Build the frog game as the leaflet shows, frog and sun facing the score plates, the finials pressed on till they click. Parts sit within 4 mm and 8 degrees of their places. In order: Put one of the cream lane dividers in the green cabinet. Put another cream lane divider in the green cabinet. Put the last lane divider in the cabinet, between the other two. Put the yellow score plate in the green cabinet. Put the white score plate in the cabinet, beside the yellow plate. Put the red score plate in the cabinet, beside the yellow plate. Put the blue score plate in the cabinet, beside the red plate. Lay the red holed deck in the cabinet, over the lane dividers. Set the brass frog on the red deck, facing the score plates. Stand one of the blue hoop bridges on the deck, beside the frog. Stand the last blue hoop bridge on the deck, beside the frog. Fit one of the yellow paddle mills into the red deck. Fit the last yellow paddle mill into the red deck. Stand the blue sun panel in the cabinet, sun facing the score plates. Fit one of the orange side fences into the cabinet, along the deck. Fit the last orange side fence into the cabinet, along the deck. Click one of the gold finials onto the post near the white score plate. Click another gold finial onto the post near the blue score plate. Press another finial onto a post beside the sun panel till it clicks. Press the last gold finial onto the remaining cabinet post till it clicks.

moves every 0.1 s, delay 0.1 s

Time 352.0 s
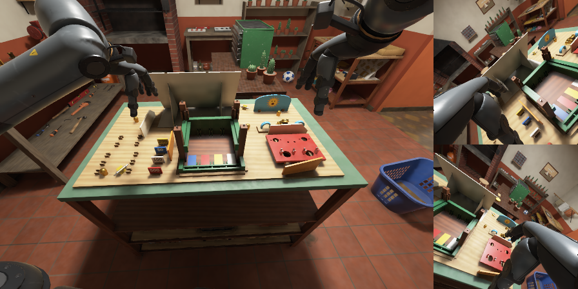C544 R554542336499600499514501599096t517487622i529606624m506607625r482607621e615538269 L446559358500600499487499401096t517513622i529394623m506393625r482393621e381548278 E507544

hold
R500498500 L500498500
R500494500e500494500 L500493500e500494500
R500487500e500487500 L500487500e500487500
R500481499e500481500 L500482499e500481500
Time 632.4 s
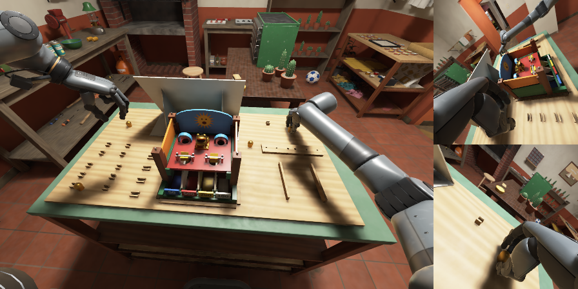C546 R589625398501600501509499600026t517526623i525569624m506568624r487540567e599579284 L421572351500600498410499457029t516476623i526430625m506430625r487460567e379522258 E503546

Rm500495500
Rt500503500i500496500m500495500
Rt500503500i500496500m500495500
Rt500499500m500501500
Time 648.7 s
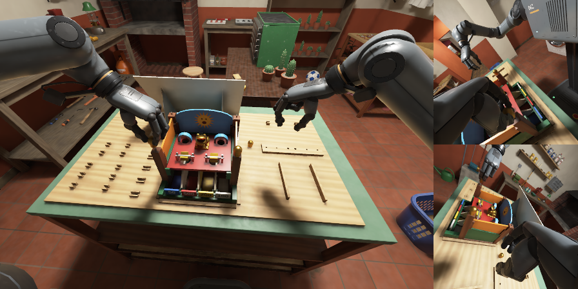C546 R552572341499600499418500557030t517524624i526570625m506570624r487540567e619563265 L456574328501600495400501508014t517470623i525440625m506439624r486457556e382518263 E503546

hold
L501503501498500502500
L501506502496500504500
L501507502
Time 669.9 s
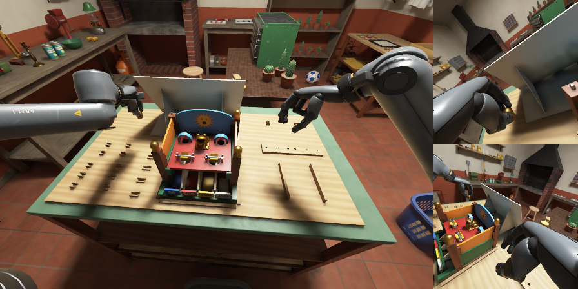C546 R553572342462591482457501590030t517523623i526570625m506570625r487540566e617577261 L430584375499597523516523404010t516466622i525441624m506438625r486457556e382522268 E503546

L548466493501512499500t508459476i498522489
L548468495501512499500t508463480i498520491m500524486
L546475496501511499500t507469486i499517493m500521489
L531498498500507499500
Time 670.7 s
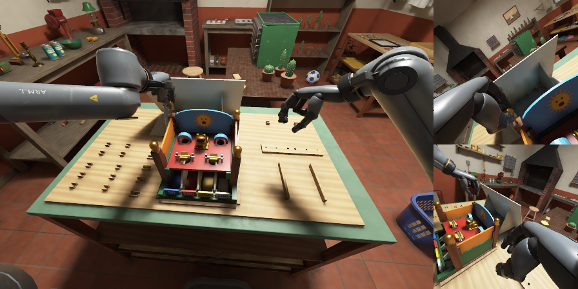C546 R553572342462591482457501590030t517523623i526570625m506570625r487540566e617576261 L460573370507597524493524403011t518467623i525441624m506439625r486457556e387518274 E503546

hold
L500500500
hold
hold
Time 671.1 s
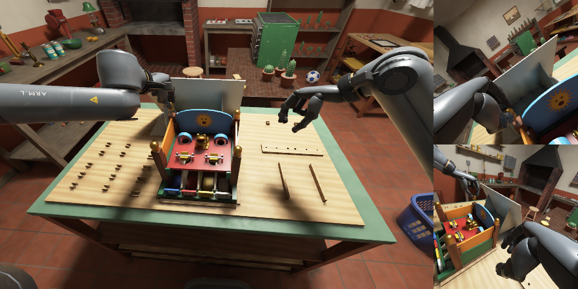C546 R553572342462591482457501590030t517523623i526570625m506570625r487540566e617577261 L460573370507597524493525403011t518467623i525440624m506438625r486457556e387518274 E503546

hold
hold
L500503500502500501500
L499508500504500502500
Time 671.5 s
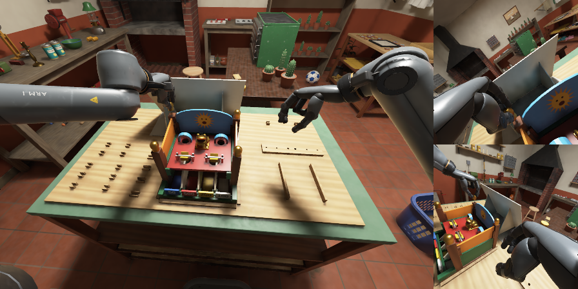C546 R553572342462591482457501590030t517523623i526570625m506570625r487540566e617577261 L460573370507597525493525403011t518467623i525440624m506438625r486457556e387518275 E503546

L499509500
L499507500e501499501
L500506500
L501505500
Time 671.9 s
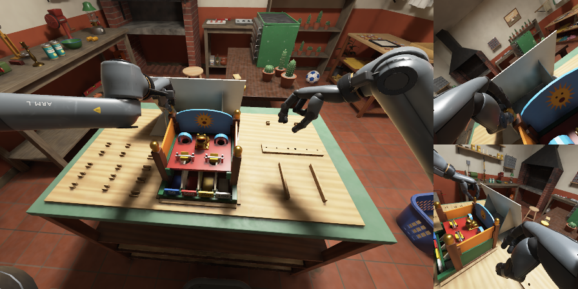C546 R553572342462591482457501590030t517523623i526570625m506570625r487540566e617577261 L459576370505596527492528404011t518467623i525440624m506438625r486457556e387519275 E503546

L500504500
hold
Lt504466484i499517493m500521488
Lt504468485i499516493m500520488
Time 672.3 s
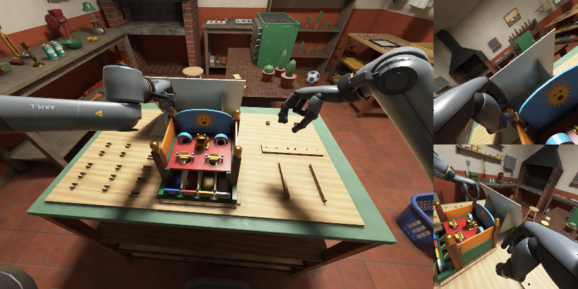C546 R553572342462591482457501590030t517523623i526570625m506570625r487540566e617577261 L460578371505596528492528404011t518467623i525440624m506439625r486457556e387519275 E503546

hold
hold
hold
L500504500
L500509500
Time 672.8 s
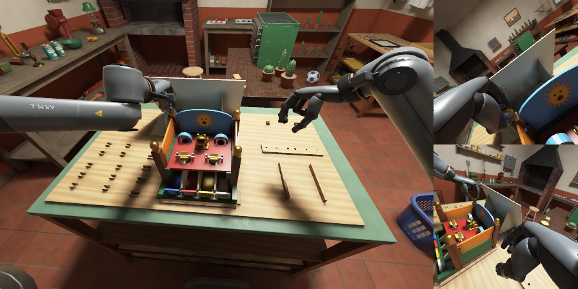C546 R553572342462591482457501590030t517523623i526570625m506570625r487540566e617577261 L459578371505596528492528404011t517467623i525441624m506438625r486457556e387519275 E503546

L499513500t505466484i499517493m500521487
L499516501t506462480i498520491m500524485
L499520501t507457475i498523490m500524487
L499523502t507456473i498524489m500525487
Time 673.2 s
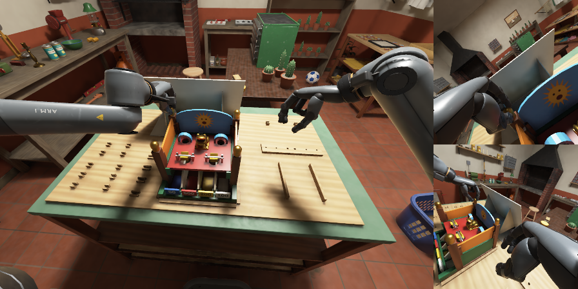C546 R553572342462591482457500590030t517523623i526570625m506570625r487540566e617577262 L460579371505595530492530405011t517467623i525441624m506438624r486457556e386521277 E503546

Lm500525486
L498523503
hold
L498523503
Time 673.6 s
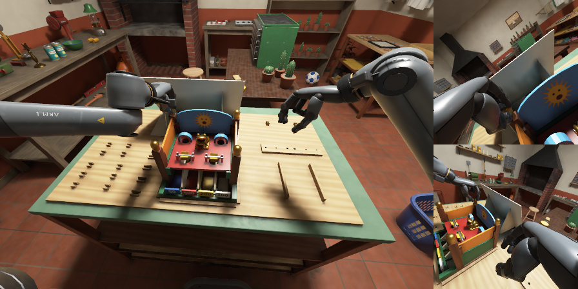C545 R553572342462591482457500590030t517523623i526570625m506570625r487540566e617577262 L460579371505595531492532406010t516465622i525440624m506437625r486457556e386521277 E503546

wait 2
L498517503
L498510503
L498504503
L499498503
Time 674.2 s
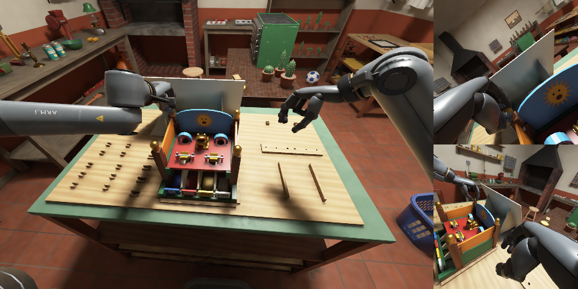C546 R553572342462591482457500590030t517523623i526570625m506570625r487540566e617577261 L460578370505596529492529405010t516466622i525440624m506437625r486457556e386520276 E503546

L499498502
L499498502
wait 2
L499497502
L499496502
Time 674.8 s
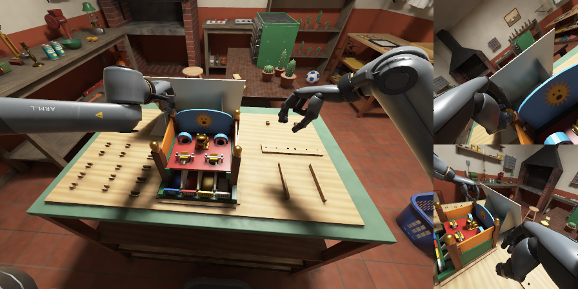C546 R553572342462591482457500590030t517523623i526570625m506570625r487540566e617576261 L460578370505596528492528404010t516466622i525441624m506438625r486457556e387520275 E503546

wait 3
Lt504475490i499512496m500513494
Lt500501500i500501500m500501500
Li500499500m500499500
Lt500501500i500498500m500498500
Lt500500499i500497500m500496500
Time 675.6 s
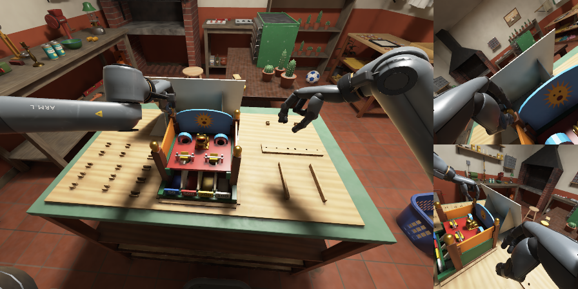C546 R553572342462591482457501590030t517523623i526570625m506570625r487540566e617577261 L460577370505596528492528404014t516470623i525441624m506438625r486457556e387520275 E503546

Lt500501499i500497500m500496500
Lt500508500i501491500m500492500r500502504
L500500500t500510501m500494500r500501505
Lt501508501i501493501r500501505
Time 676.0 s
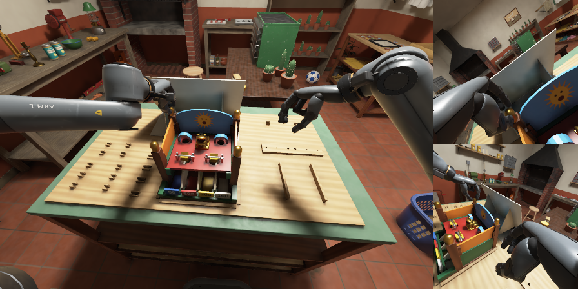C546 R553572342462591482457501590030t517523623i526570625m506570625r487540566e617577261 L459577371505596528492528404021t516472622i525436624m506433625r486457557e387520275 E503546

Lt501502501r500501506
L500491499
L500476499t500498500r500501504
L491467495
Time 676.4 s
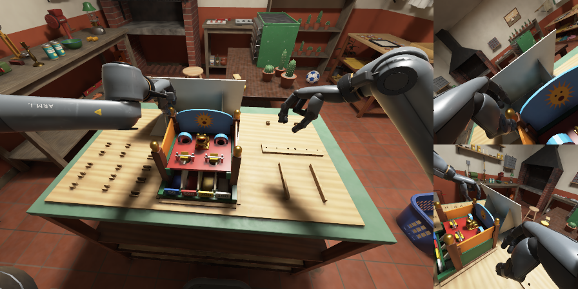C546 R553572342462591482457501590030t517523623i526570625m506570625r487540566e617577261 L459575370505596528492528404033t517479624i526429625m506429625r487459565e387518274 E503546

L474466486
L459471478
L451479473
L448485472
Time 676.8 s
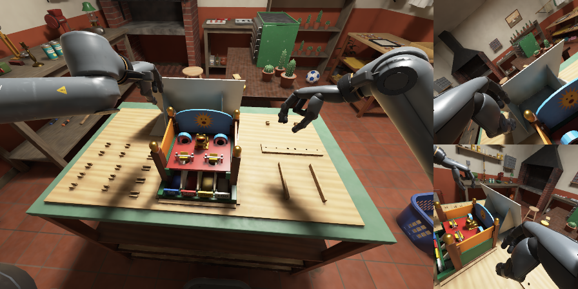C546 R553572342462591482457501590030t517523623i526570625m506570625r487540566e617577261 L447561364505596528492528404032t517478624i526429625m506429625r487459566e379521256 E503546

L448487473500500501500
L453489475e492523453
L461491479e496522464
L473494486
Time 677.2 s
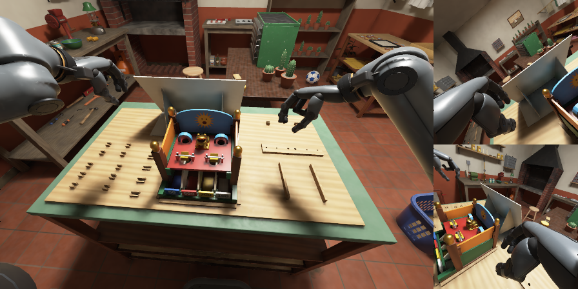C546 R553572342462591482457501590030t517523623i526570625m506570625r487540566e617577261 L426556353505596528492529405032t517478624i526429625m506429625r487459566e375530236 E503546

L488498494r500500501
hold
L501500501
hold
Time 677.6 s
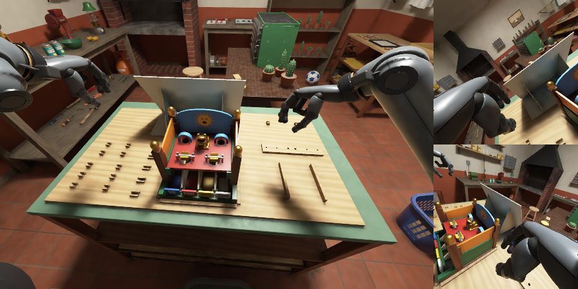C546 R553572342462591482457501590030t517523623i526570625m506570625r487540566e617576261 L421554350505596528492528404032t517478623i526429625m506429625r487459567e375532233 E503546

hold
hold
hold
hold
